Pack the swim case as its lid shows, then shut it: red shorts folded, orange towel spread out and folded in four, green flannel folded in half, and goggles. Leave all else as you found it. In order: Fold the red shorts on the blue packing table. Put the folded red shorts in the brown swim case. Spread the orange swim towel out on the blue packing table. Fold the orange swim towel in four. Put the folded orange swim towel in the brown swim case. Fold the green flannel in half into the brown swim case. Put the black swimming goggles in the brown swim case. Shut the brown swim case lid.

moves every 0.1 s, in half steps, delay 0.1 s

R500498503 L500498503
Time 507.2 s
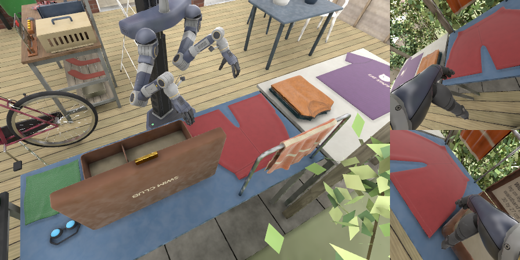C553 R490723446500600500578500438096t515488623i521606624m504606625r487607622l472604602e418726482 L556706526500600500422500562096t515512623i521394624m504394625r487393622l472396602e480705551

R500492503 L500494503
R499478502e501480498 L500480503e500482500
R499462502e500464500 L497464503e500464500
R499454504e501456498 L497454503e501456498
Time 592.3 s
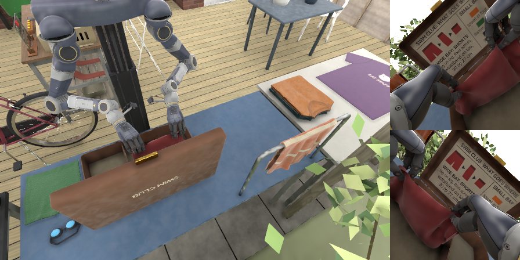C553 R440708380528589464561454435000t520551619i525563627m505555625r488556619l472552609e333689434 L479708401513589455482546587004t517467623i522449626m509448625r487453622l472441609e493686521

R495504509503500500500 L495504509
R494506511503500503500 L495504509503500500500e510494500
R494506511503500503500 L495506509503500500500e516492500
R494506508 L495506509503500503500
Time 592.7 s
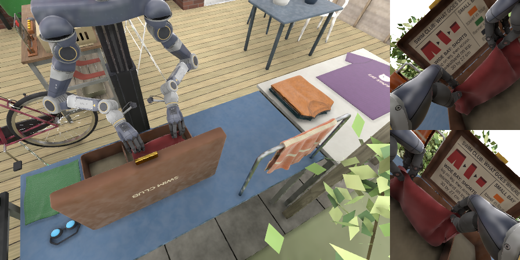C553 R439709382528590466561456434000t520551619i525563627m505555625r488556619l472552609e332688433 L478709402512590457482544588004t517467623i522449626m509448625r487453622l472441609e496685521

R494506508503500503500 L495506509503500503500
R495504509 L495504509504500501500e511494499
R495504509504500501500 L497504510504500501500e515492497
R495506509504500501500 L497506510503500503500e514492499
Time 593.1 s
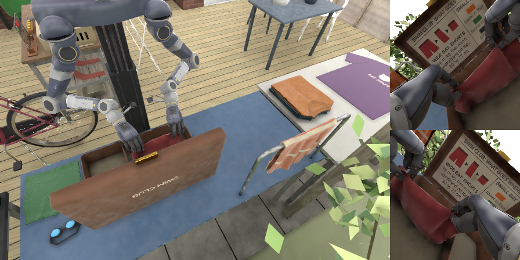C553 R438711384527591468562458434000t520551619i525563627m505555625r488556619l472552609e331688433 L478711404511591460481542589004t517467623i522449626m509448625r487453622l472441609e498683521

R495506509503500503500 L495506509503500503500e511494499
R494506508503500503500 L495506509504500501500e510494498
R494506508503500503500 L495506509504500501500
R495506509503500503500 L495506509503500503500
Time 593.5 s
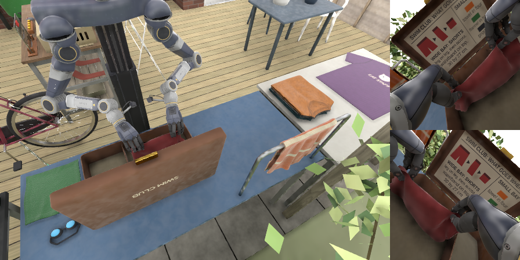C553 R437712385526592471563461432000t520551619i525563627m505555625r488556619l472552609e330687433 L477713406510592462481539590004t517467623i522449626m509448625r487453622l472441609e500682521

R495506509504500501500 L497506510503500503500
R495506509504500501500 L497506510504500501500
R495506509503500503500 L495506509504500501500m496512494
R494506508503500503500 L495506509503500503500
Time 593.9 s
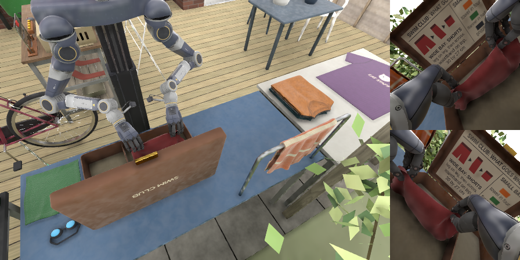C553 R436714387524593474563464431000t520551619i525563627m505555625r488556619l472552609e330687433 L476714407509593465480536591004t517467623i522449626m509448625r487453622l472441609e500682521

R494506508503500503500 L495506509503500503500
R495506509503500503500 L497506507
R495506509503500503500 L497506507504500501500
R495506509504500501500 L495506509
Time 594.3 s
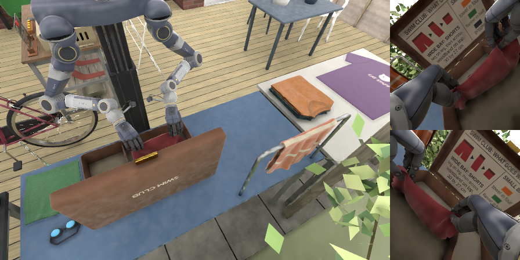C553 R435716389523594476564467431000t520551619i525563627m505555625r488556619l472552609e329686432 L475716409507594467480534592004t517467623i522449626m503448625r487453621l472441609e500681521

R497506507504500501500 L495506509503500503500
R497506507503500503500 L498506509503500503500
R495506506503500503500 L497506507504500501500t504460479
R495508509503500503500 L495508509504500501500
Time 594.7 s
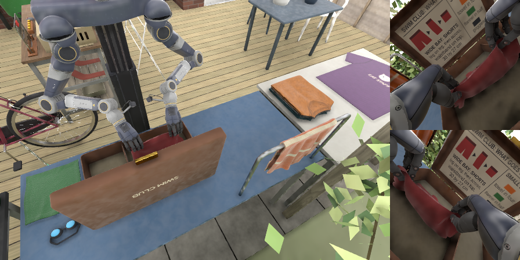C553 R435718390521595479564470430000t520551619i525563627m505555625r488556619l472552609e329686432 L474718410506595469479531593004t517467623i522449626m503449625r487453621l472441609e501681522

R495508509503500503500 L495508509503500503500
R495506506504502501500 L498506509503500503500
R495506506504500501500 L497506507504500501500
R497508507503500503500 L497506507504500501500
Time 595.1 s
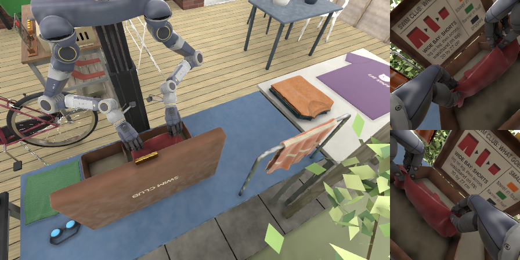C553 R434720392520596481564473428000t520551619i525563627m505555625r488556619l472552609e328686432 L474720412504596472479528594004t517467623i522449626m503449625r487453621l472441609e501681522

R497508507503500503500 L497508507504500501500
R497508507503500503500 L497508507506500502500
R495508506503500503500 L497508507
R495506506504500501500 L498506506503500503500
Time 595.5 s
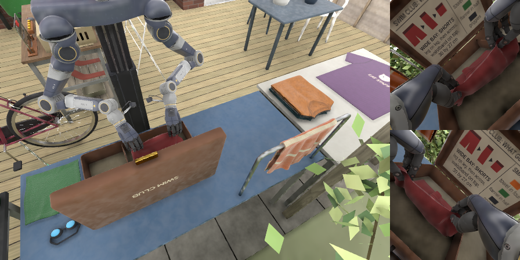C553 R433722393518597484565476428000t520551619i525563627m505555625r488556619l472552609e328686432 L473722413503597476479524595004t517467623i522449626m503449625r487453621l472441609e502680522

R495506506504500501500 L497506507503500503500
R495508506503500503500 L497508507503500503500
R497508507503500503500 L498508506504500501500
R498508506503500503500 L498508506504500501500
